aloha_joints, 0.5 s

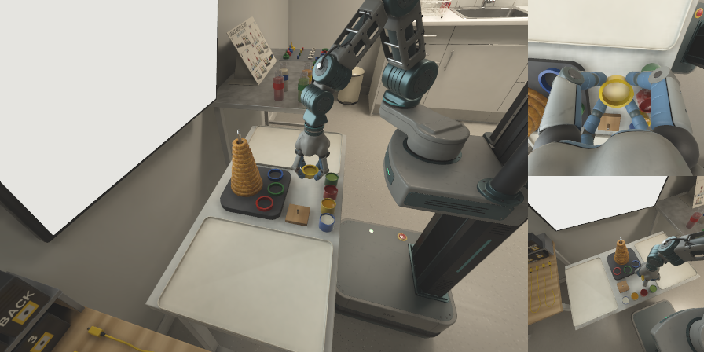R joints 54 -93 25 123 0 32 -101, 412 71 68, 0 0 -100, -76 65 0, 51, tips 0 -35 157, 36 0 158, 0 36 158, -35 0 157. Torso joints 580. Base. Camera 351 716 632, 25 -69 -67, -96 -29 -6
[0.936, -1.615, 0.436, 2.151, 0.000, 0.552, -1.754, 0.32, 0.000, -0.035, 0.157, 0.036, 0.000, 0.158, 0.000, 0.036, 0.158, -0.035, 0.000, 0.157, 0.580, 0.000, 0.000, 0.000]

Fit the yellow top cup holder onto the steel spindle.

[0.816, -1.429, 0.305, 1.888, -0.014, 0.943, -2.141, 0.23, 0.000, -0.023, 0.153, 0.017, 0.000, 0.151, 0.000, 0.015, 0.150, -0.017, 0.000, 0.151, 0.580, 0.000, 0.000, 0.000]
